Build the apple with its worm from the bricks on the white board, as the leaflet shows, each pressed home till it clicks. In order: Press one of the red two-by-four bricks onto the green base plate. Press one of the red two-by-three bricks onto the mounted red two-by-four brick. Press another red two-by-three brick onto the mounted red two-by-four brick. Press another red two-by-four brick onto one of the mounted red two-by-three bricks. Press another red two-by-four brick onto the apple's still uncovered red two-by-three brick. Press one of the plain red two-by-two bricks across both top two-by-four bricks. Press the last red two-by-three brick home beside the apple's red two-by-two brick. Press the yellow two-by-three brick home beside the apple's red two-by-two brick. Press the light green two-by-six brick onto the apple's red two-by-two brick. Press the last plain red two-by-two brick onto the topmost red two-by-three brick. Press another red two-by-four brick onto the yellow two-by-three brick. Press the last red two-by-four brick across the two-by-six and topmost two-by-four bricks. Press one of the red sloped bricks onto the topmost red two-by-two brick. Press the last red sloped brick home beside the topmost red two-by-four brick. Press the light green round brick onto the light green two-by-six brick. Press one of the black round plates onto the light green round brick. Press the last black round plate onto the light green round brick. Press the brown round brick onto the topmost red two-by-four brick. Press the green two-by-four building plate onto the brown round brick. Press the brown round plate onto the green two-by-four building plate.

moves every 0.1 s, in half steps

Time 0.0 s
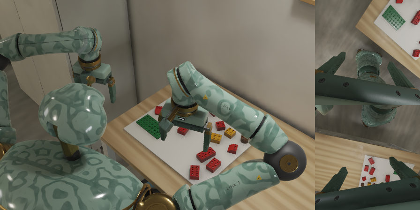C543 R510692418499600500408499538110e564669383 L441701480501600500593499462110e369657477

R499500498 L499500498
L489498502e491494494
L482494505e485482484
L483494504e487482484
hold
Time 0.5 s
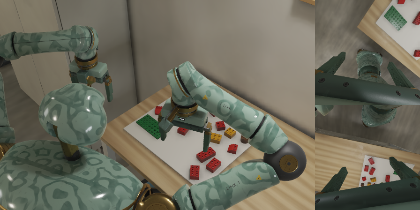C543 R510692418499600500408499538110e564669383 L438700480501600500593499462110e367654475

R500498500
hold
hold
hold
hold
Le503510508
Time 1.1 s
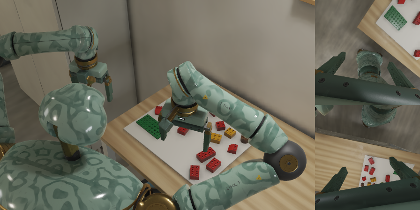C543 R510692418499600500408499538110e564669383 L438700480501600500593499462110e366654475

L499498498
hold
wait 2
R498500501
R496498512499500503500
R492498532494498506500
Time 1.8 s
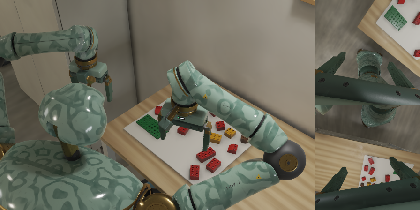C543 R510692419498600500408498538110e564669384 L438700480501600500593499462110e366655476

R486500555492498510500e487492535
R481504580492498513500e480490549
R480512600490500514500e473490561
R481526616490504514500e465492571
R484542631491506511500e458496578
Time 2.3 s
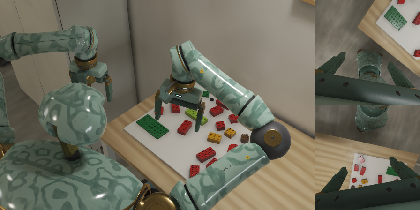C543 R506695442487599490408492538110e558667398 L438700480501600500593499462110e366655476

R489556639496510508500e452500580
R497570641499512503500e448506578
R507580637502514496500e444512575
R516580626506514491500e441512570
R525576613508512487500e442512560
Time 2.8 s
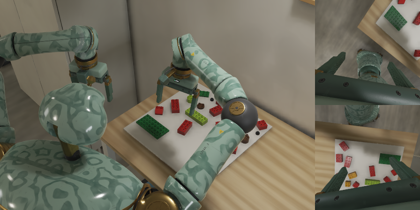C543 R506714479485598489413492548110e543668420 L438700480501600500593499462110e366655476

R529566598512510485500e448516549 L501498497
R531554583513508484500e453512541
R528540568513506484500e459510532
R523526549510504486500e470510520
R514514529509502492500 L499498498
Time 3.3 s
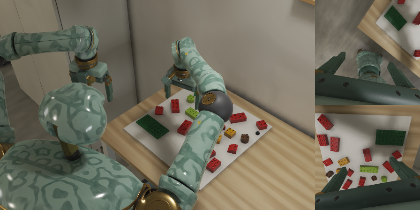C543 R514727500498600498416500554110e530672431 L438700480501600500593499462110e367655476

R506504513
hold
R500498500
hold
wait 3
R498498497
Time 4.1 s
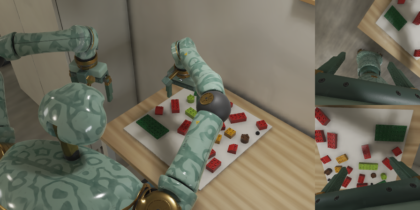C543 R515728502500600500416500554110e530672431 L438700480501600500593499462110e367655476

hold
hold
R501512497499500498460
R502530496499500498460
R504558495500500500460
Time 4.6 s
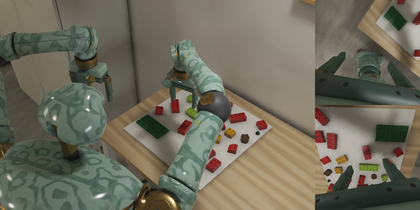C543 R515731501500600499416501554070e530674431 L438700480501600500593499462110e367655476

R504582495500500500473
R501588494
R499578496
R499558496
R499534496
